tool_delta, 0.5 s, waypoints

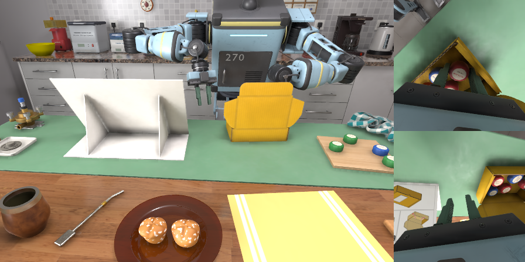R 30 315 901, 12 92 -37, 96 -1 28, 30. L 304 409 882, -4 100 -3, 60 0 -80, 44. Base. Camera 442, 0 44 90, 100 0 0

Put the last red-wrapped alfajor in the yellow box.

R500500500 L500500511500500500499 B500500500
